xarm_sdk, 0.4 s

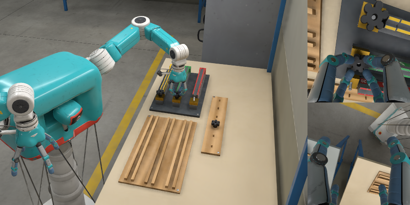R 375 -294 1144, 0 -1 -100, 0 100 -1, 126, tips 0 -73 123, 72 0 123, 0 72 123, -72 0 123. L 299 522 949, -1 1 -100, -100 7 1, 29, tips 0 21 121, 20 0 121, 0 -22 121, -20 0 121. Base. Camera 1140 -657 1871, -53 63 -56, 77 64 0
right.set_servo_cartesian([375.2, -294.1, 1144.4, -179.7, 0.0, 180.0])
right.set_gripper_position(850)
right.move_thumb(0.0, -72.6, 123.2)
right.move_index(72.4, 0.0, 123.3)
right.move_middle(0.0, 72.4, 123.3)
right.move_ring(-72.4, 0.0, 123.3)
left.set_servo_cartesian([299.4, 521.7, 948.6, 179.6, 0.5, -94.0])
left.set_gripper_position(197)
left.move_thumb(0.0, 20.9, 120.9)
left.move_index(20.0, 0.0, 121.2)
left.move_middle(0.0, -21.7, 121.3)
left.move_ring(-20.0, 0.0, 121.4)
base.move(0.0, 0.0, 0.0)

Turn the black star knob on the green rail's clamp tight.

right.set_servo_cartesian([374.6, -294.1, 1144.6, -179.7, 0.0, 180.0])
left.set_servo_cartesian([298.8, 521.4, 951.3, 179.5, 0.4, -68.6])
left.set_gripper_position(322)
left.move_thumb(0.0, 30.3, 123.1)
left.move_index(30.8, 0.0, 123.4)
left.move_middle(0.0, -30.6, 123.0)
left.move_ring(-31.1, 0.0, 123.5)
base.move(0.0, 0.1, 0.0)
